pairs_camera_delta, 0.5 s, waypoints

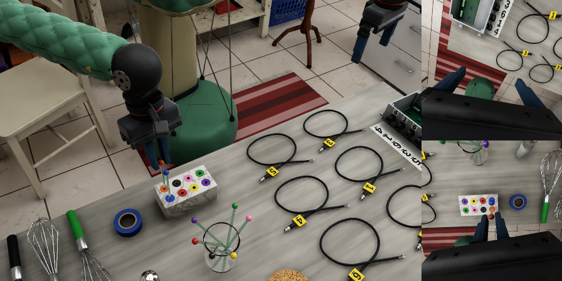R -105 41 754, 10 78 61, -78 45 -44, 16. L 404 -231 920, 0 67 74, -78 47 -42, 110. Camera 739, 0 -67 -74

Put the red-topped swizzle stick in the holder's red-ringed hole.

R: position x=+4 y=-15 z=-38 rotation rx=+3.4 ry=+3.7 rz=-1.6 | L: position x=+0 y=+0 z=+0 rotation rx=+0.1 ry=+0.0 rz=+0.0
